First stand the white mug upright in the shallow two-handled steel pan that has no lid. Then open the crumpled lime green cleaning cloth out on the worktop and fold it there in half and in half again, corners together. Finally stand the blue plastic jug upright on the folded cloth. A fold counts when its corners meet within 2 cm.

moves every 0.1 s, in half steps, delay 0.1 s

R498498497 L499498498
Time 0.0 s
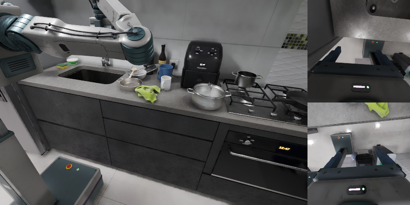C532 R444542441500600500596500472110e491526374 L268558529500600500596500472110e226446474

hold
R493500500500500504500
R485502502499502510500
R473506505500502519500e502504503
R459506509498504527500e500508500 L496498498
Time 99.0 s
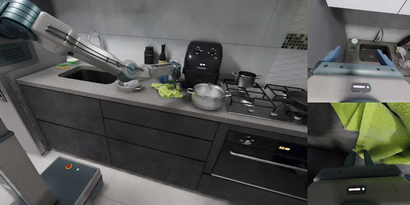C532 R556624508528586542404523517030e471567425 L264465527522558579596500473110e197447412

R485432479495478503505
R482440478489466505500
R483450480487458506500
R481462481485452507500
R479470478484452505500
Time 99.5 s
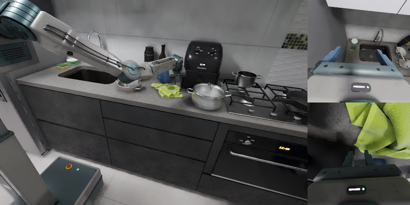C532 R553614504521588542402522502035e474565421 L264465526522558579596500473110e197447412

R477476474484452505500
R474480469485452502500
R474482466485452502500
R473484465484452501500
R474486466484452501500
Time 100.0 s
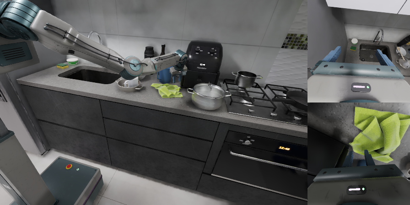C532 R549610500505593536407517468035e477561422 L264465527522558579596500473110e197447412

R474486466483452499500
R476488465485452498500
R475488464485452498500
R475492464483454496500
R475494464485454495500
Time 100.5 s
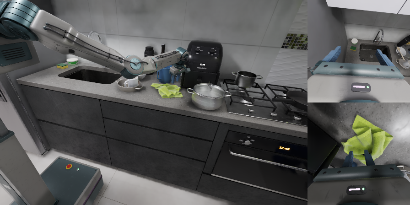C532 R545608493495596526423513438035e477559421 L264465527522558579596500473110e197447412

R477496463484454493500
R477498463484452493500
R478498462486454492500
R478500462486454492500
R478500462488454491500
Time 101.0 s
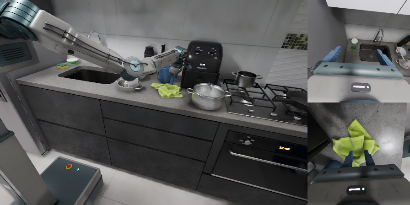C532 R540608486493599513447508416035e477561418 L264465526522558579596500473110e197447412

R478500462488454491500
R479500463488454489500
R481500465488456489500
R483500468491462489500
R487500475493470493500
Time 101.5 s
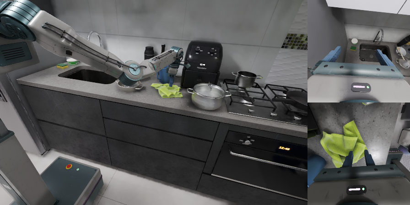C532 R537608479497600503476503403035e477564412 L264465526522558579596500473110e197447412

R490500485495480496500
R495498492
hold
hold
hold
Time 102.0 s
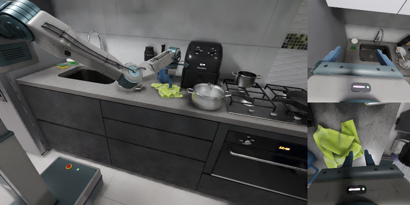C532 R535609476500600500490500401035e477565408 L264465527522558579596500473110e197447412

hold
R495520496
R493548493502500499496
R489580490
R489596490
R490590492
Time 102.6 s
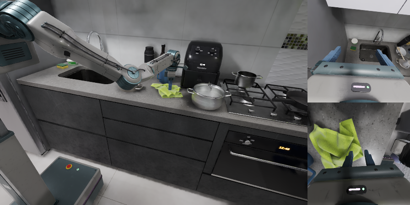C532 R534616475501600500490500401034e475569407 L264465527522558579596500473110e197447412

R493572493
R495542496
R496520498
hold
R498500497500500500469
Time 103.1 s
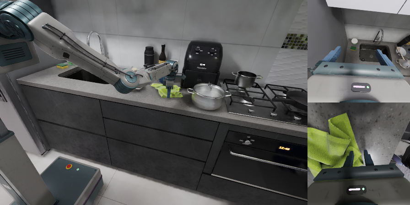C532 R534628475501600500490500401031e473572407 L264465527522558579596500473110e197447412

hold
R499500498
R499500498
hold
hold
